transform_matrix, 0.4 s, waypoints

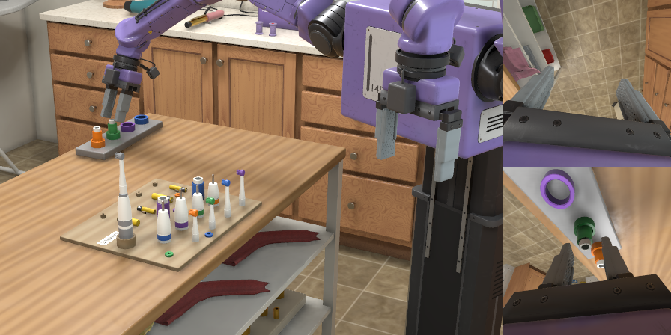R 345 -769 83, 36 5 -93, -17 98 -1, 43. L 479 338 334, 0 0 -100, 0 100 0, 94. Base. Camera 1300 1019 742, -57 -73 -37, -79 62 0
right matrix: -0.915 -0.173 0.364 0.345 -0.165 0.985 0.054 -0.769 -0.367 -0.010 -0.930 0.083; gripper: 0.043
left matrix: -1.000 0.000 0.000 0.479 0.000 1.000 0.000 0.338 0.000 0.000 -1.000 0.334; gripper: 0.094
base: 0.000 0.000 0.000

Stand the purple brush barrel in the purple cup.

right matrix: -0.753 -0.590 0.291 0.376 -0.606 0.794 0.042 -0.676 -0.256 -0.145 -0.956 0.095
